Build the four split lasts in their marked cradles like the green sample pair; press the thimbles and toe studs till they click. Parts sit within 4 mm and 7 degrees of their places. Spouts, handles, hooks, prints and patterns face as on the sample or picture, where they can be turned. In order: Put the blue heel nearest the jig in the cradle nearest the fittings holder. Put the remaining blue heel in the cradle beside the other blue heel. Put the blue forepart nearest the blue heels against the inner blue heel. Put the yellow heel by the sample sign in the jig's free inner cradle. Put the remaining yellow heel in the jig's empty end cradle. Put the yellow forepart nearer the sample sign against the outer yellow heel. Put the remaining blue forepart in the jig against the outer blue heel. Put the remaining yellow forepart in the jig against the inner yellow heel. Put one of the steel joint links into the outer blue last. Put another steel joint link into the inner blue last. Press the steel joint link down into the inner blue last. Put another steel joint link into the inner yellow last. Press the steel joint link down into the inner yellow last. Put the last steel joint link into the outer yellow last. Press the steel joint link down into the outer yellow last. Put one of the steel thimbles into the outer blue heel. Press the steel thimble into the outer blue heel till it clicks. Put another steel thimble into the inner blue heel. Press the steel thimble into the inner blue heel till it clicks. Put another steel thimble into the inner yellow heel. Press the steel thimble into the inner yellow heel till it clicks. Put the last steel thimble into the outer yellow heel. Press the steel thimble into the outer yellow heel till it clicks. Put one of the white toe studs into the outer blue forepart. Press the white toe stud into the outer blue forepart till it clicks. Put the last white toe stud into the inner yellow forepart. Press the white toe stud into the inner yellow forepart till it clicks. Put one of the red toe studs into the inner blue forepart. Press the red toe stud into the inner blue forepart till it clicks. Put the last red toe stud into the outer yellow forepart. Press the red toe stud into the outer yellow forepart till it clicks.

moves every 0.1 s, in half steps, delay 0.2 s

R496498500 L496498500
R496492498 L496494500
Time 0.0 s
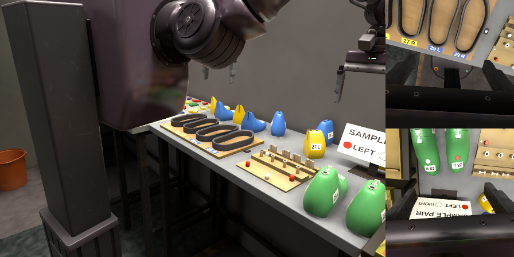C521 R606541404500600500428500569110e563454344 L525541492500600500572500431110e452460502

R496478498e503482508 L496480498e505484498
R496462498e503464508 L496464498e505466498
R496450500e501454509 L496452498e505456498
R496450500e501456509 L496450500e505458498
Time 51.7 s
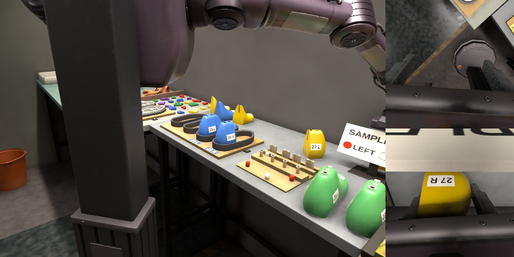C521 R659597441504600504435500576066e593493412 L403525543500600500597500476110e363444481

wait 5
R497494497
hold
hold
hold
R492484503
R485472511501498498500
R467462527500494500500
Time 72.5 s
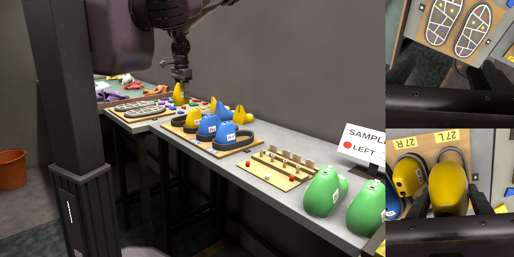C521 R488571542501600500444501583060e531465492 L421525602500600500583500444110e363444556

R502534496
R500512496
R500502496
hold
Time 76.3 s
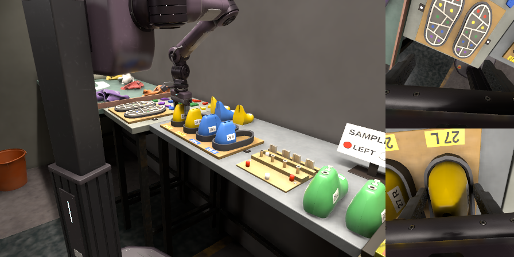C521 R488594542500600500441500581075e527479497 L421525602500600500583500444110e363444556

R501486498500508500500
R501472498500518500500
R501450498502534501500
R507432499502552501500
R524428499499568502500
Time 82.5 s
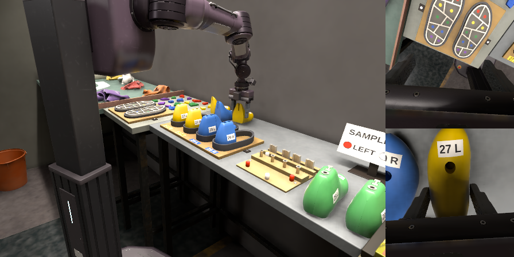C521 R559594551500600500573500431064e539495485 L421525602500600500583500444110e362444556

R450412494500504500500e513448490
R437420495500504500500e505434498
R426432495500506500500e497440503
R415448495500508500500e489454511
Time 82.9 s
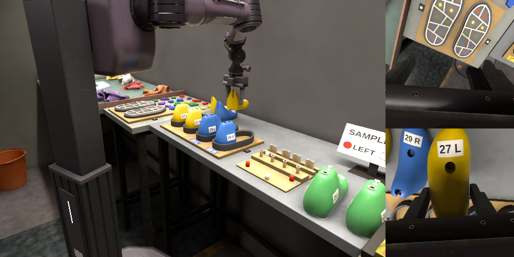C521 R550576551500600501571500429064e544485480 L421525602500600500583500444110e362444556

R409462494500508500500e486464513
R405470493500508500500e481470518
R404478492500508500500e477476523
R403494494500508500500e475492528
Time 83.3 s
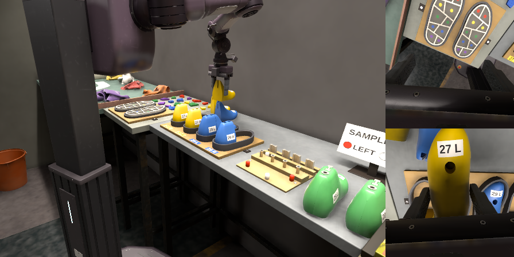C521 R531566550501600500566500425064e544473480 L421525602500600500583500444110e362444556

R406512495500508500500e472496531
R415538495502508501500e470514535
R431558495e470530535
R447566493500504500500
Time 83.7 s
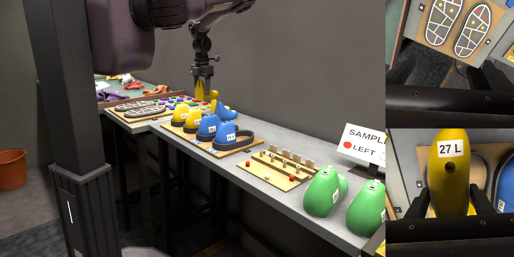C521 R510567549501600500562500421064e539470485 L421525602500600500583500444110e363444556

R461562494500504500500
R474546495
R484526496
R493508497503502499500
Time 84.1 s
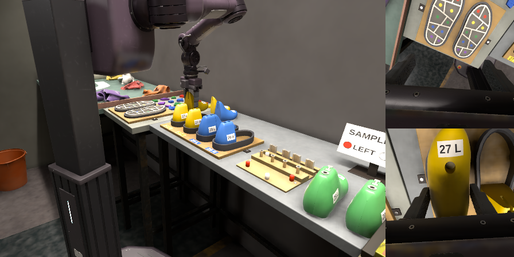C521 R499582549500600499559499419064e534477492 L421525602500600500583500444110e363444556

hold
hold
hold
hold
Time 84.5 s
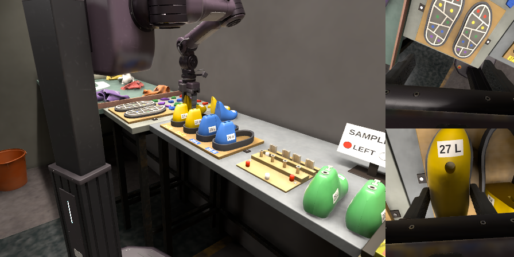C521 R497584549501600500558500419064e532480493 L421525602500600500583500444110e363444556

hold
hold
R503496499
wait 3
R496504494
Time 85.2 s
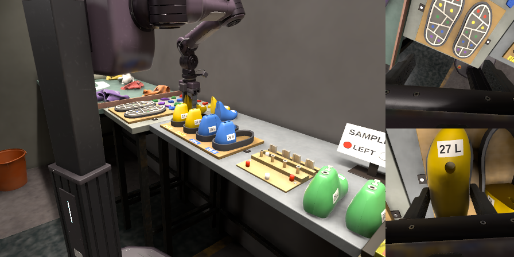C521 R498584549501600500558500419064e532480493 L421525602500600500583500444110e363444556

R493512491500498500500
R493520491
R497524492
R498526495
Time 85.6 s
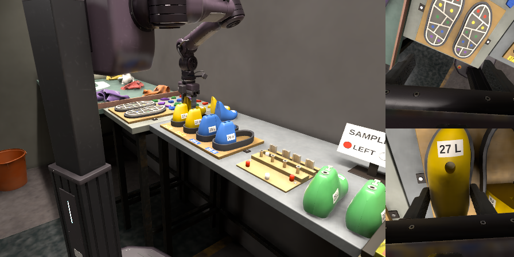C521 R497587548500600500559500419064e532481493 L421525602500600500583500444110e363444556

R500524496
R498518495
R498510495
hold
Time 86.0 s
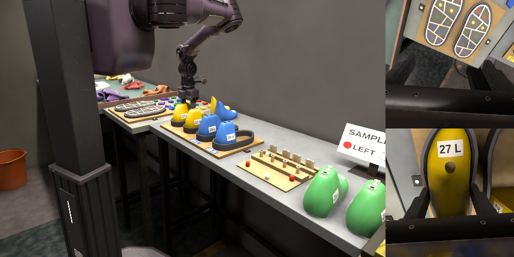C521 R496593548500600500559500419064e531485494 L421525602500600500583500444110e363444556

hold
hold
R501498498500500500515
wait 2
R500498496
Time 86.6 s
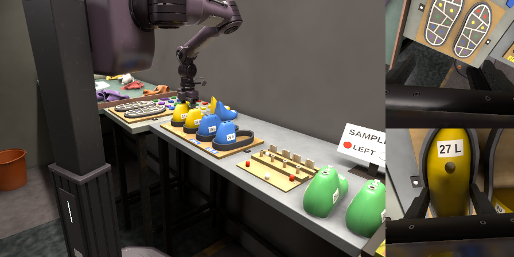C521 R496594548500600500559500419064e531486494 L421525602500600500583500444110e363444556

hold
hold
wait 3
R501488498
R504474500
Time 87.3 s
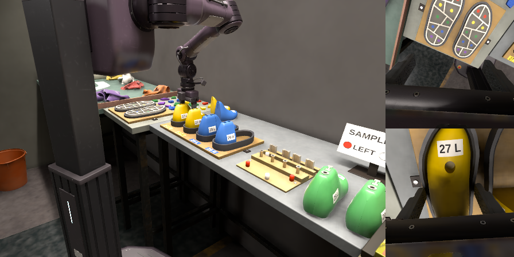C521 R496594548501600500559500419079e531486494 L421525602500600500583500444110e363444556

R521460507500504500500
R541454515500506500506
R563456525500510500500
R580462532500512500500
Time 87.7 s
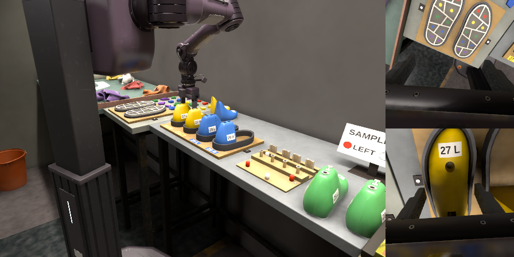C521 R498589549501600500558500419079e532483493 L421525602500600500583500444110e363444556

R588466537500514500500
R588468537500514500500e492484508
R583472535502512501500
R577476533502510501500
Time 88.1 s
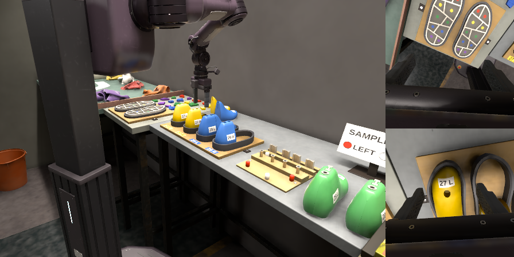C521 R514581556500600500551500414085e534479491 L421525602500600500583500444110e363444556

R566484528501510498500
R555490523501508498500
R541494515500506500500
R529496508500504500500
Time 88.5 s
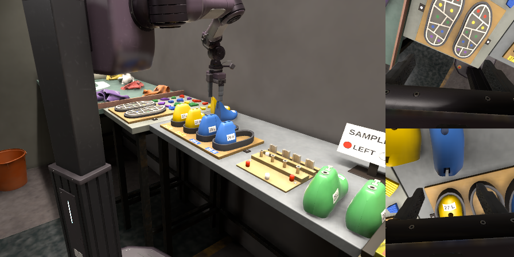C521 R531576564500600500543500410085e531478494 L421525602500600500583500444110e362444556

R514498502
hold
hold
hold
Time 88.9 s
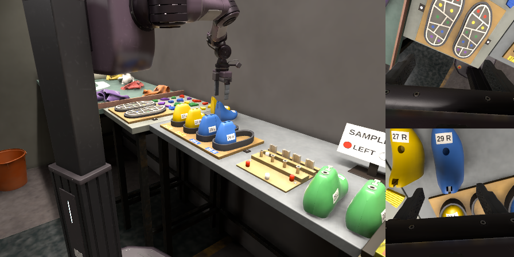C521 R537575567500600500541500409085e528480496 L421525602500600500583500444110e362444556

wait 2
R499500493
hold
R499498493500502500500
hold
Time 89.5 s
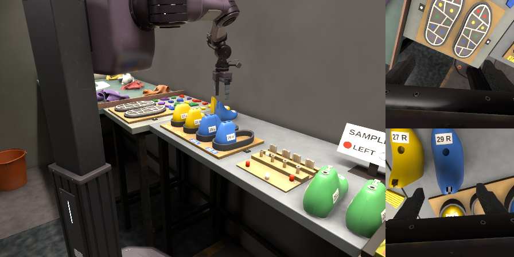C521 R537575567500600500541500409085e528480496 L421525602500600500583500444110e362444556

R500498494
hold
R500506494
R500518494
R500538496
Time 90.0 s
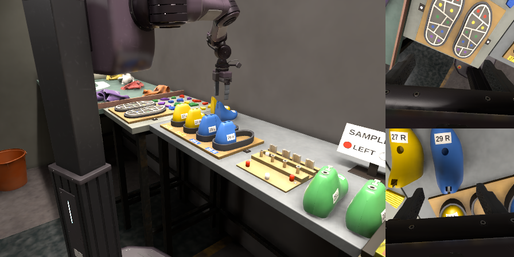C521 R537575567500600500540500408085e528480496 L421525602500600500583500444110e362444556

R502562496
R500574496
R500568496
R498552495
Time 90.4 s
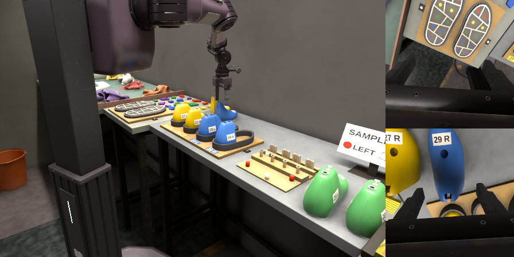C521 R538584567500600500540500408085e526485498 L421525602500600500583500444110e363444556

R498534495
R499518493
hold
hold
